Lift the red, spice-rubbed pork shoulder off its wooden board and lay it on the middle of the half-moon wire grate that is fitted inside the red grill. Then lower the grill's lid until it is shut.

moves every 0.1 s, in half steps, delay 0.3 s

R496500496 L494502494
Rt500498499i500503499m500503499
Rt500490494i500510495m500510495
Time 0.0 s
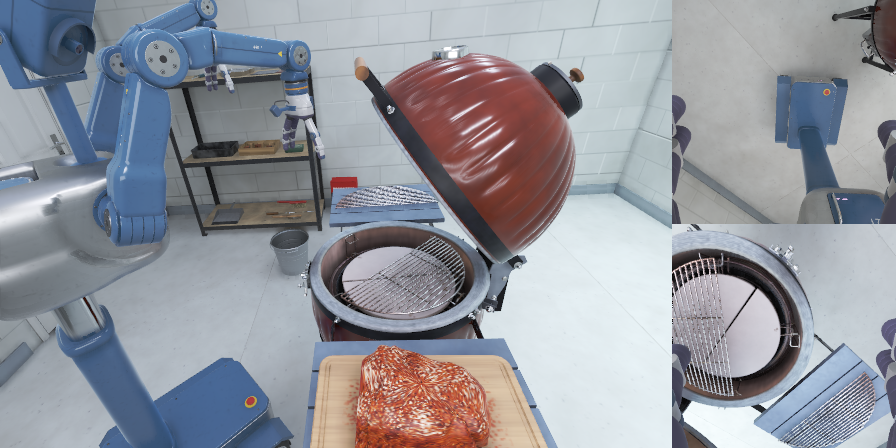C530 R472572479500600500433500574126t500425646i512574647m488574647e407506421 L396538563500600500567500426126t500575645i512426647m488426647e337510510

Rt500481487i500520488m500520488
Rt500477483i500524484m500524484 L494504494
Rt500482485i500519486m500519486
hold
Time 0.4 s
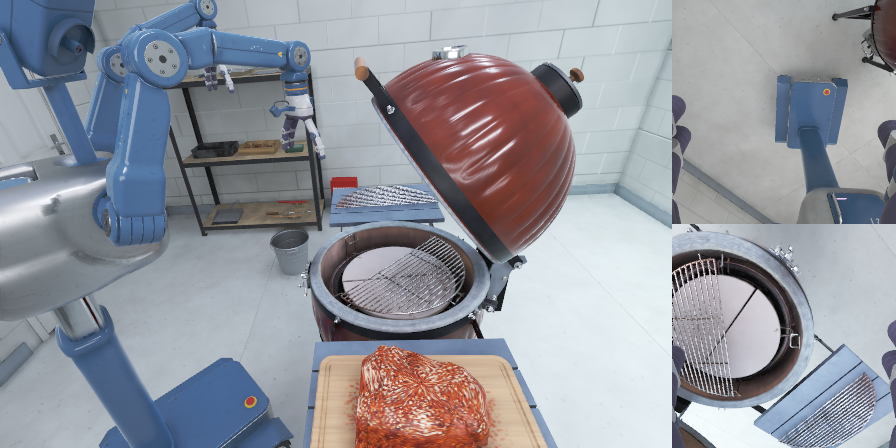C530 R471572479500600500433500574126t500419642i512580644m488580644e407506421 L396537563500600500567500426126t500575645i512426647m488426647e337510510

Rt500496496
hold
hold
R503506486500502500500
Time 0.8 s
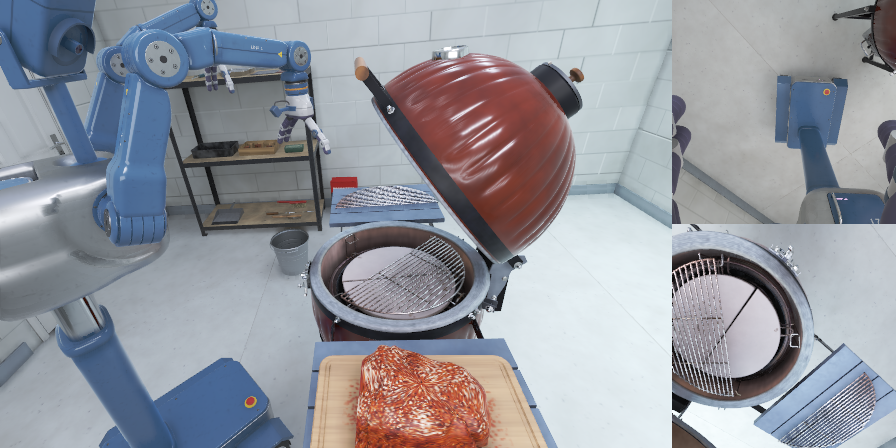C530 R472572479500600500433500574126t500398626i512600630m488600630e407506421 L396537563500600500567500426126t500575645i512426647m488426647e337510510

R514516467498506502500
R525528446496510502500 L494502492
R532540430494512504500
R535544420492514504500
R539550412492514504500
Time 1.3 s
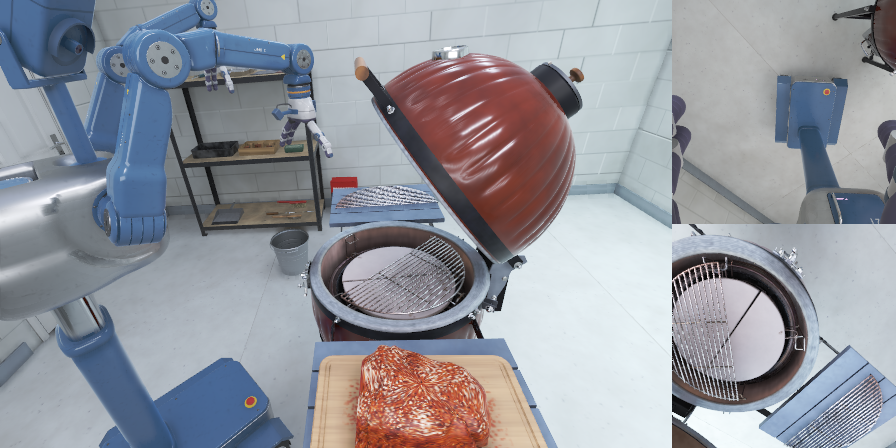C530 R474575475499600499435500576126t500398626i512600630m488600630e409506419 L396537563500600500567500426126t500575645i512426647m488426647e337510510

R539550410492514504500
R537548410492516502500
R537548408492516502500
R538548402492516502500
